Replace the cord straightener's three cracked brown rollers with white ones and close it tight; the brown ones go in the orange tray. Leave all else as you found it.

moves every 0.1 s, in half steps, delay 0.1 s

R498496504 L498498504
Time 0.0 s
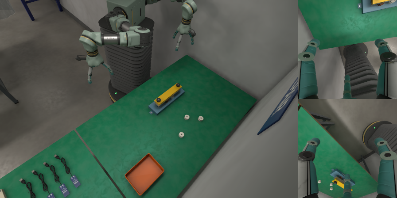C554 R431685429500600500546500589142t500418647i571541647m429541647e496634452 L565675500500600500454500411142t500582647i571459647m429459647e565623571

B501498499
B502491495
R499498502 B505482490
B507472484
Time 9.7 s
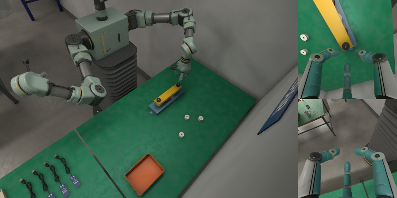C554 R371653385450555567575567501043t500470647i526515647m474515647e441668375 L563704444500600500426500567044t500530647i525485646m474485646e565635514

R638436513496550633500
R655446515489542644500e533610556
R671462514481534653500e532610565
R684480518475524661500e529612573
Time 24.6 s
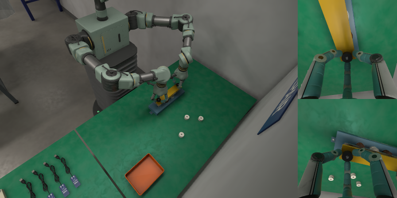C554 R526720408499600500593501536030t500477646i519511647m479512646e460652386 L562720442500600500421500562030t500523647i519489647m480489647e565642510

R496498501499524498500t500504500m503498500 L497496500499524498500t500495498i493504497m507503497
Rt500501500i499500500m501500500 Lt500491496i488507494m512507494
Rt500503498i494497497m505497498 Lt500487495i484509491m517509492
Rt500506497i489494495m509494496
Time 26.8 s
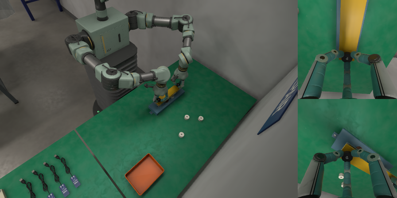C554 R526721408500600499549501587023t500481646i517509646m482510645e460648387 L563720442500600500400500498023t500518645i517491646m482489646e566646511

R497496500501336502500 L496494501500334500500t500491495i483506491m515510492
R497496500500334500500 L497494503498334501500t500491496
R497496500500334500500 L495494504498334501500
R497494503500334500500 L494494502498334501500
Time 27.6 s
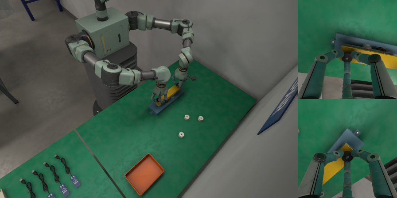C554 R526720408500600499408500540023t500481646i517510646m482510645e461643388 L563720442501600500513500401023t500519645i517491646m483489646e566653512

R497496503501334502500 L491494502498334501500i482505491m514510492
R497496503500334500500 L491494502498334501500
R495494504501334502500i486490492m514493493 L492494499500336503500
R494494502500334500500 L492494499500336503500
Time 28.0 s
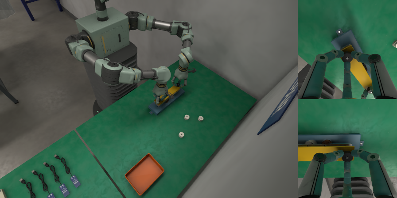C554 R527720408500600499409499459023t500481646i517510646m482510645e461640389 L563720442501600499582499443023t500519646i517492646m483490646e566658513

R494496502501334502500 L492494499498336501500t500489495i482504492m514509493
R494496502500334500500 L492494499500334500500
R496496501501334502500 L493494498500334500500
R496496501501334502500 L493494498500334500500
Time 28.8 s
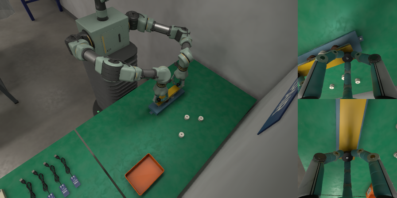C554 R527720408500600500551500414024t500480646i518509646m482511646e462638390 L563720442500600500548500588024t500520646i517491646m481490646e565668512

R494496500500418500500t500497500i502501500m498502500 L496496498500418500500t500503499i502498499m497499499
Rt500496500i503501500m497502500 Lt500503499i503497499m496499499
Rt500494500i505503500m495503500 Lt500506500i505496500m495497500
Li505496501
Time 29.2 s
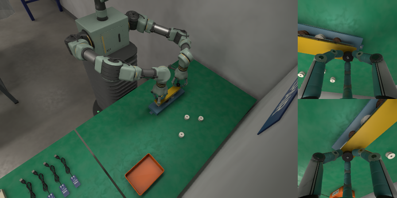C554 R526720408500600500583500445031t500477646i521511646m479513646e462637390 L562719442500600500505500600031t500524646i520489645m478489646e564671511

Li504497501m498498501
R497498500500502500500t500498501m498500501 L496498501500504500500
R497496500500538500500 L496496501500538500500
R497496500500584500500 L496494501500584500500
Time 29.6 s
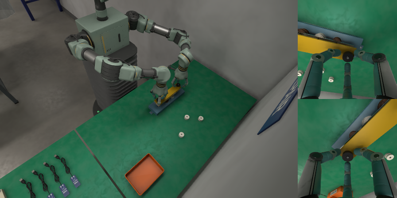C554 R526720408500600500584500445040t500472646i524513646m476514646e462637390 L562719442500600500505500600040t500528646i524486646m475486647e564671512

R497494503500626500500i500501500 L497492500502626499500
R497494503500650500500 L497492500502650499500
R496494501499660498500 L498494501502660499500
R497494500499664498500 L498494501500662500500
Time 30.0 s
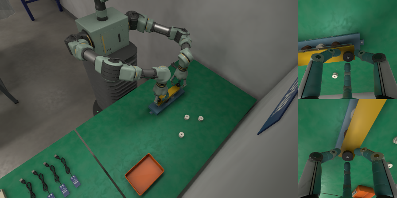C554 R526720408499600500540500408041t500472647i524514646m475514647e462638390 L562719442500600500559500581040t500528646i524486646m475486647e565666512

R497494500499664498500 L498494501500664500500
R497496500499664498500 L497494500500664500500
R497496500499666498500e499520496 L496496501500666500500
R496498501500666500500 L496496501500666500500
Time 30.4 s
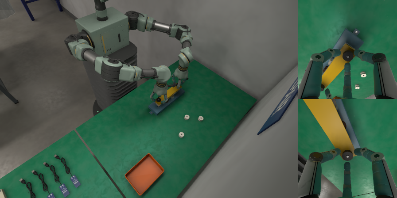C554 R526719408500600499459499409041t500472647i524514646m475514647e462639390 L563719442500600500599500511040t500528646i524486646m475486647e566660512

R496498501502666499500 L496496501500666500500
R496498501500666497500 L496496501500664500500
R497496500499666498500 L497496500500664500500
R496498501499666498500 L497498500500664500500
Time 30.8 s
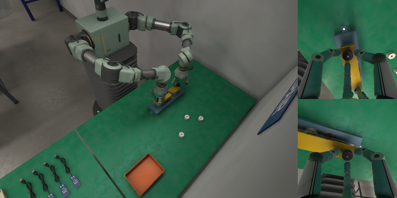C554 R526719408500600500405500470041t500472647i524514646m475514647e461641388 L562719442500600500575500433040t500528646i524486646m475486647e566655512

R497498500500666500500 L497498500499666498500
R496498501500666500500 L498498501499666498500
R497496500500664500500 L498496501499666498500
R497496500500664500500 L497496503502666499500
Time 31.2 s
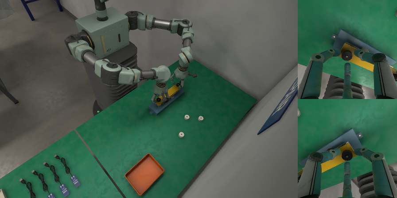C554 R526719408500600500414500551041t500472647i524514646m475514647e461643388 L562719442500600500500500400040t500528646i524486646m475486647e566650512

R497498500499664498500 L497496500502666499500
R496498501499666498500 L497496500502666499500
R496500501499666498500 L497498500500664500500
R496498501500666500500 L497498500500664500500
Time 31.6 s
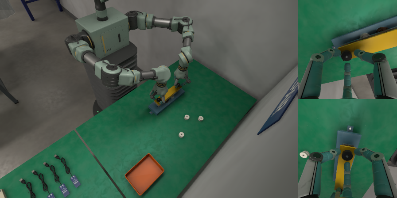C554 R526719408500600500480500598041t500472647i524514646m475514647e460646387 L562719442500600500426500433040t500528646i524486646m475486647e566646511

R497500500500666500500 L496500501500664500500
R497500500500666500500t500503500i498499500m503499500 L496500501500666500500t500499500i498501500m503501500
R497500500499666498500t500506500i496498500m505498500 L497500500500666500500t500496500i496502500m505502500
R497500500499662498500 L497500500500664500500
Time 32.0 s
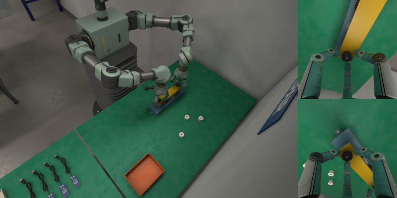C554 R526720408499600500559501581038t500473647i524514646m476514647e460649387 L562719442500600500400500510039t500528646i524486646m476487647e566643511

R496500501499628498500t500506500i496498500m505497500 L497500500500628500500t500496501i496502500m505503500
R496500501502582499500i496498500m504497500 L497498500500582500500t500496501i496502500m504503500
Ri496497500 Lt500496500i496502500m501500500
Rt500503499i498498499m503498499 Lt500498499i498501499m504501498
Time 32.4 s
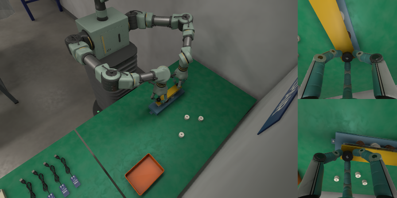C554 R526720408500600499595500530027t500479647i519512646m481511647e460652386 L563719442500600500426500567029t500522647i519489646m479490647e565641510

Rt500507496i493496496m508495495 Lt500495497i493504496m510504495
R498498501500502500500t500509496i491495495m511493494 Lt500493497i490506495m514506494
Rt500509496 L496496501t500495497i493505496m511505495
Lt500495498i492505496m513505495
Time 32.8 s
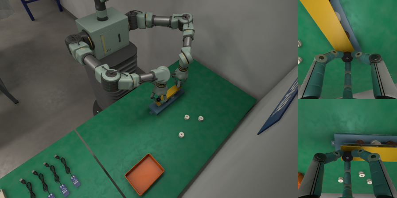C554 R526720408500600500597500526024t500480646i517510645m482510646e460652386 L563720442500600500428500570025t500520645i517490645m480491646e565641510

R497496500500496500500i491496496m511494495 L496496501499498498500t500493497i490506495m515506494
R497496500500462500500t500510496i490495495m512493494 L496496501499462498500t500492496i488507493m517507492
R497496500500416500500t500511495i488494494m514492493 L496496501500418500500t500491496i487508493
R498496501500374500500t500508496i492496496m510494495 L494494500500374500500
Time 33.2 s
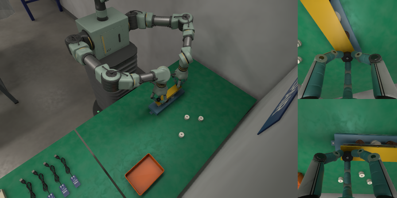C554 R526720408499600500595501532023t500480646i517510645m483510646e460651386 L563720442500600499424500565024t500519645i517491645m481491646e565642510

R497496500500350500500t500509496i491495496m511493494 L494494500500350500500i486506493m516508492e503528500
R497496503500340500500t500511495i489494495m513493493 L494494500500338500500
R496496501500336500500t500513495i488494494m515492493 L494494500500334500500m515509492
R497494503500334500500 L496494501500334500500
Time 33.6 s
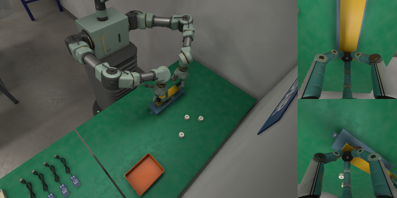C554 R526720408499600500549501587023t500480646i517510645m483509646e460648387 L563720442500600500400500499024t500519645i517490645m482490646e566645511

R496494501500334500500 L496494501500332500500
R497496503502334499500 L496494501500332500500
R497496503501334502500 L496494501497332500500
R497496503501334502500 L496494501497332500500
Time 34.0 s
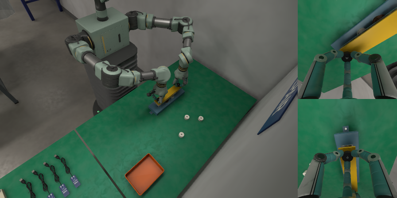C554 R526720408500600499468500595023t500480646i517510645m483510646e460645387 L563720442500600500434500425024t500519645i518490645m482490646e566649511

R497496503500334500500 L496494501500332500500
R494496502500334500500 L496494501500332500500
R494496502500334500500 L496494501500332500500i484505492m513510492
R494496502500334500500 L494494502500332500500
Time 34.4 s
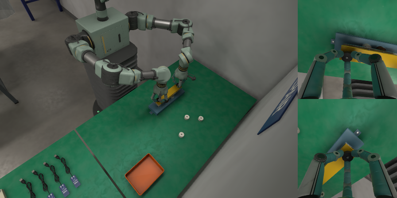C554 R527720408500600500408500540023t500481646i517510645m483510646e461642388 L563720442500600500512500401024t500519645i518491645m483490646e566653512

R494496502501336502500 L494494502500332500500
R494496502501336502500 L493494501498332501500
R494496502501334502500 L494494500500332500500
R496496501500334500500 L494494500500334500500
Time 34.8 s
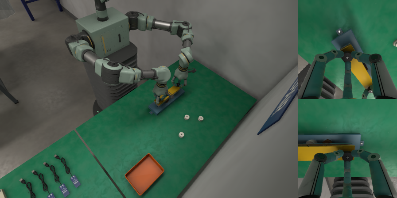C554 R527720408500600500409500459023t500481646i517510645m483510646e461640389 L563720442500600500582500442024t500520645i517491645m482492646e566657513

R494496500500334500500 L494494500500334500500
R494496500500334500500 L494494500500334500500
R494496500500334500500 L494494500498332501500
R494496500500334500500 L494494500498332501500i485504494m514507493
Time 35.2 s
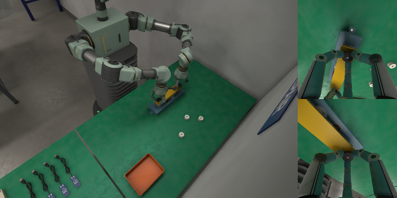C554 R527720408500600500470500405023t500481646i517510645m483510646e461639390 L563719442500600500598500522024t500520645i517491645m482492646e566662512

R496496498500334500500t500510495i489494495m512492493 L494494500498332501500t500492496i488504495m512506494
R496496498500334500500t500504498i495497498m505497497 L494494500500332500500t500497499i495501498m505503498
R496496498500338500500t500499500i501500500m500501500 L494494500500336500500t500501500i501500500m500500499e490548488
R497496500500372500500t500498500i502501500m499501500 L494494500500370500500t500502500i502499500m499499500
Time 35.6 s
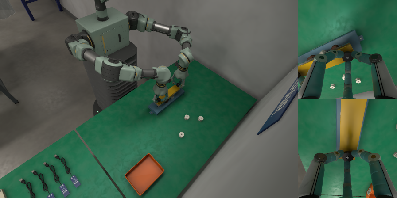C554 R526720408500600500551500414024t500480646i517511645m482510646e462638390 L563719442500600500549500587025t500521646i517491645m481492646e565667512

R497496500500418500500t500497500i503502500m498502500 L496496501500416500500t500503500i503498500m498499500
Rt500497500i503502500m497502500 Lt500503500i504498500m497498500
Rt500494500i506503500m495504500 Li503498500
Ri504502501m495503500 L498498501500494500500m497498500
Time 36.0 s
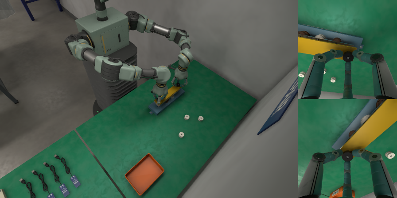C554 R526720408500600500583500445031t500477646i521512645m480512646e462637390 L562719442500600500506500600032t500525646i520489645m478490646e565671511

Rt500496500 Lt500502500i502498501m498497500
Lt500502500i503498501
R496498501500502500500 L496496501500502500500i503498501m499497500
R496496501500538500500i501500500 L496496501500538500500t500502501i502498501
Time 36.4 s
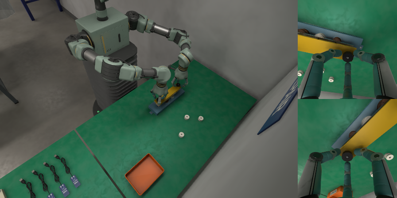C554 R526720408500600500584500446040t500472646i524514646m476515646e462637390 L563719442500600500504500600038t500527646i523488646m476487646e565671512

R496496501500584500500 L496494501500584500500
R496494501500626500500 L497494500500626500500
R497494500499650498500 L497492500499650498500
R497494500499660498500 L497494500500660497500
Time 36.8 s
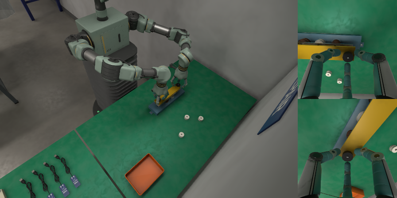C554 R526720408499600500557500418041t500472646i525514646m475515646e462637390 L562719442500600500542500591041t500529647i524486647m475486646e565667512

R497494500499664498500 L498494501500662497500
R496494501499664498500 L498494501502664499500
R496494501499664498500 L498494501502664499500
R496496501500666500500 L497496500500666500500
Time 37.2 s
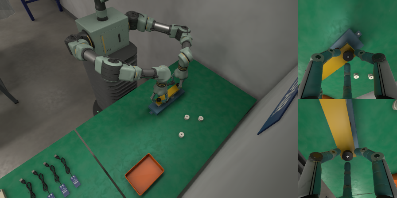C554 R526719408500600499479499402041t500472646i525514646m475515646e462638390 L562719442500600500595500531041t500529647i524486647m475486646e566661512

R497498500500666500500 L496496501500666500500
R497498500502666499500 L496496501500666500500
R497498500499666498500e499520496 L496496501502664499500
R496498501499666498500 L497496500502664499500
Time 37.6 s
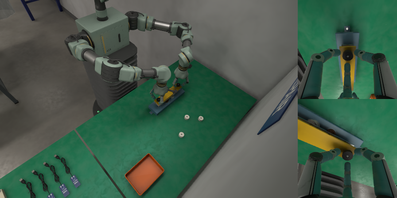C554 R526719408499600500413499451041t500472646i525514646m475515646e461639389 L562718442500600500587500450041t500529647i524486647m475486646e566656513

R496498501499666498500 L497496500502664499500
R496496501499666498500 L497498500500666500500
R497496500499666498500 L497498500500666500500
R497498500500666500500 L496496501500666500500
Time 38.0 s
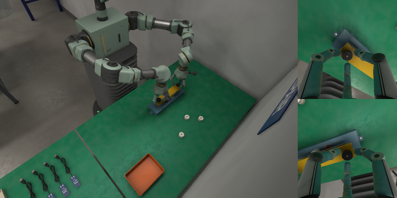C554 R526719408500600500405500532041t500472646i525514646m475515646e461642388 L562718442500600500521500402041t500529647i524486647m475486646e566651512

R497498500500664500500 L496496501500666500500
R497498500500664500500 L497496500500666500500
R496498501500664500500 L498498501500666500500
R496498501499666498500 L498498501500664500500
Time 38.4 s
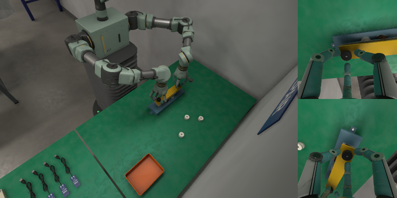C554 R526719408499600500460500592041t500472646i525514646m475515646e461644388 L562718442500600500441500419041t500529647i524486647m475486646e566647511

R496500501499666498500 L498498501500664500500
R497500500499666498500 L497498500499664498500
R497500500499666498500t500502500i498499500m501499500 L496500501499666498500t500497500i498501500m501501501
R497500500500666500500t500505500i496498500m508495500 L497500500499666498500t500494500i496502500m503502501
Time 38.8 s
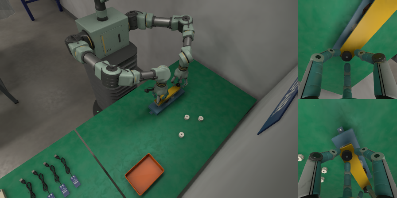C554 R526719408500600499541501591041t500472646i525514646m475515646e460647387 L563719442500600500401500489041t500528647i524486647m475486646e566644511

R497500500500662500500 L496500501502664499500m504502500
R497500500500628500500t500505500i496498500m504498500 L497500500502628499500t500494500i496503500m505503500
R496500501500582500500t500505500i496498500m503498500 L497498500502582499500t500496500i496503500m505503500
Ri496498500m500499500 Lt500499499i499501499m502501499
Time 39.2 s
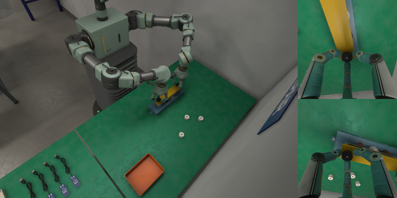C554 R526720408499600500593501537029t500478646i521512646m481511647e460650387 L562719442500600500421500562030t500522647i520488647m479488647e565641510

Rt500501499i498499499m502498499 Lt500495498i494503497m506503497
Rt500503498i495497498m507495497 Lt500492497i491505496m510505495
Rt500505498i494496497m509494496 Lt500494498i494503498m507504497
R496496501500498497500t500507497i492495496m510493495 L496496501500498500500t500494497i493504497m509505496
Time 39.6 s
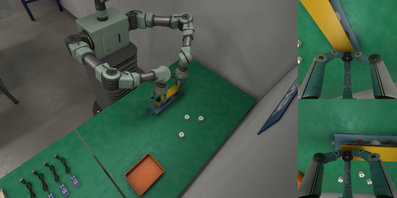C554 R526720408499600500596501526025t500480646i518510646m482511647e460650387 L563719442500600500428500570024t500519646i517490645m481490646e565641510

R496496501502464499500t500508497i491495496m512492494 L496496501500462500500t500492497i491505496m511506495
R496496501500418500500t500509496i490494495m513491493 L496496501500416500500
R496496501500374500500t500510496i488493494m515490492 L497496500500374500500
R497496500500350500500t500509496i490493494m514491492 L497496500500350500500
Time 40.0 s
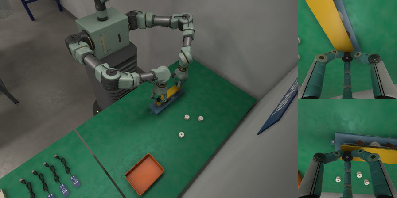C554 R526720408500600500589500545023t500481646i516511645m482511646e460649387 L562719442500600500416500554024t500518646i517491645m482489646e565642510

R497496500500340500500t500506497i494495496m511493494 L497496500500340500500
R497496500500336500500t500508497i493494496m513493494 L496496501500336500500t500492496i489505495m512508494
R497494500500334500500t500509496i491493495m514492493 L496496501499336498500t500491495i487506493m513509493
R496494501500334500500t500511495i489492494m516491492 L497496503499334498500t500489495i485506493m515510492
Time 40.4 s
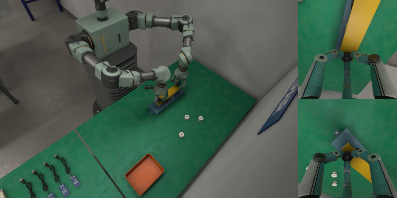C554 R526720408500600500530500595023t500480646i517510645m483510646e460646387 L563719442500600500403500477023t500518646i517491645m482489646e566645511

R496496501500334500500 L496496501500334500500m514511492e503532503
R496494501500334500500m515491492 L494496502498334501500
R496496501500334500500 L494496502498334501500
R496494501500334500500 L494496502500334500500
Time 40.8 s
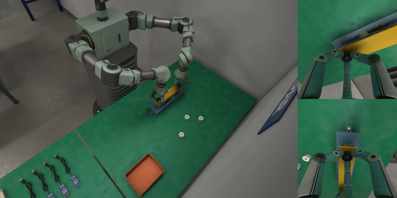C554 R526720408500600500449500586023t500480646i517510645m483510646e461643388 L563719442500600500452500412023t500518646i517491645m483489646e566649512

R496494501500334500500 L494496502500334500500i484505492
R496494501500334500500 L494496502500334500500
R496496501500334500500 L493496501500334500500
R496496501500334500500 L491496502498334501500
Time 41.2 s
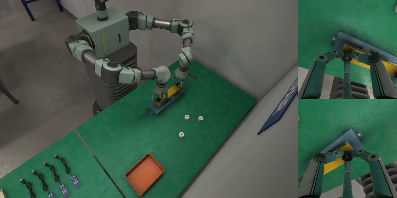C554 R526720408500600500402500520023t500480646i517510645m483511646e461641388 L563719442501600500533499406023t500518646i517491645m483490646e566653512

R496494501501334502500 L491496502498336501500
R496494501501334502500 L492496499498336501500
R496494501500334500500 L492496499500336503500i484504493m513510493
R496494501500334500500 L492494499500334503500
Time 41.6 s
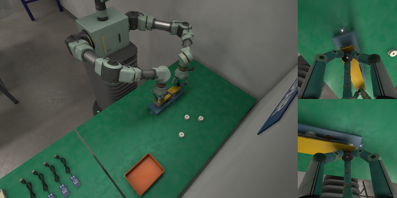C554 R526720408499600500420499440023t500481645i517510645m484511646e461639389 L563719442501600500592499461023t500519646i517492645m482490646e566658513

R496494501500334500500 L492494499498334501500
R496496501500336500500 L493494498500334500500
R496496501500334500500 L493496498500334500500
R496494501500334500500t500509496i490493495m512491493 L493496498500334500500t500490495i488504494m512508494e492546488
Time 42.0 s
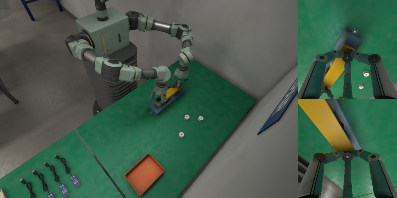C554 R526720408500600500490500400023t500481645i517510645m484511646e461638390 L563719442500600500590500543023t500519646i516491645m482491646e566663513

R496494501500334500500t500504498i496497498m505496497 L495496497498334501500t500496498i495501498m505503498
R496494501501338502500t500499500i501500500m499500500 L495496497498338501500t500501500i501500500m500499500
R496496501500372500500t500498500i502501500m499501500 L496496498500372500500t500502500i502499500m499499500
R496496501500418500500t500497500i503501500m498501500 L496496498500418500500t500502500i502498500m497498500
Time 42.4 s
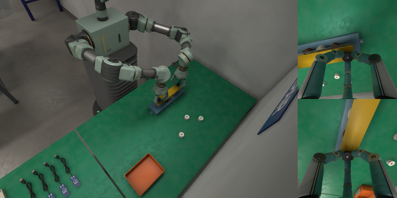C554 R526720408500600500567500426026t500480646i518512646m482511646e462637390 L563719442500600500529500596026t500521646i518492645m481490646e565669512

R496498501500460500500t500496500i503501500m497502500 Lt500503500i503497500m496499500
Rt500495500i505502500m495503500 Lt500507500i505496501m495497500
Rt500495501 Lt500506500
Ri503501501m496501501 Li504497501m498498500
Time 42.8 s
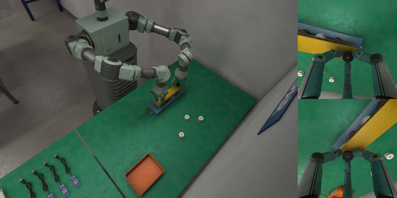C554 R526719408500600500584500445035t500475646i522513646m478513646e462637390 L562719442500600500504500600036t500526647i521488646m477487646e565670511

Rt500498501
Rm499500500
Rt500499500
hold
L496498501
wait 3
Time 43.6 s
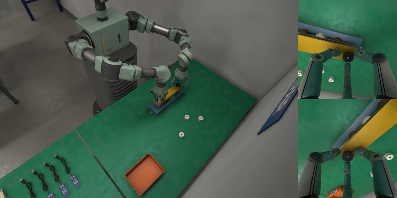C554 R526719408500600500584500445040t500472646i524514647m476514646e462637390 L562719442500600500504500600041t500528646i524486646m475486646e565670512

R497496500500546500500 L498496501500546500500
R497494500500592500500 L498496501500594500500
R497494500500636500500 L498494501500636500500
R497494500500654500500 L497494500499654498500
R496494501499662498500 L497492500499660498500
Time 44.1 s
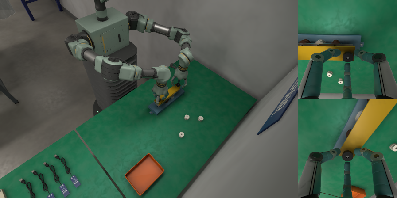C554 R526719408500600500554500416040t500472646i524514647m476514646e462637390 L562719442500600500545500589041t500528646i524486646m475486646e566666512

R496494501499664498500 L497492500500664497500
R496494501499666498500 L496494501502666499500
R497496500499666498500 L496496501502666499500
R497496500500666500500 L497496500500666500500
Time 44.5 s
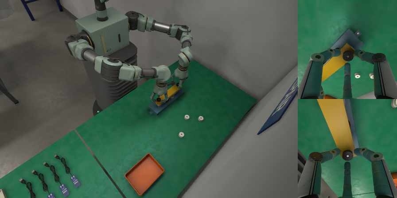C554 R526719408500600500474500403040t500472646i524514647m476514646e461638390 L562718442500600500596500527041t500528646i524486646m475486646e566660512

R497498500500666500500 L497496500500664500500
R497498500500666500500 L497496500500664500500
R496498501499666498500e500524494 L497496500500664500500
R496498501499664498500 L497496500500666500500
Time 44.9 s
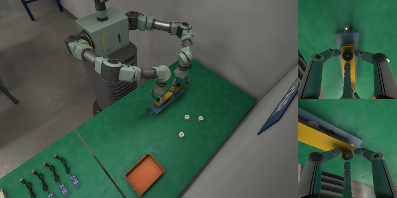C554 R526719408499600500411499455040t500472646i524514647m476514646e461639389 L562718442500600500585500447041t500528646i524486646m475486646e566655512

R496498501499664498500 L497498500500666500500
R497498500499666498500 L496496501499666498500
R497496500499666498500 L497498503499666498500
R498496501500666500500 L497496503499666498500
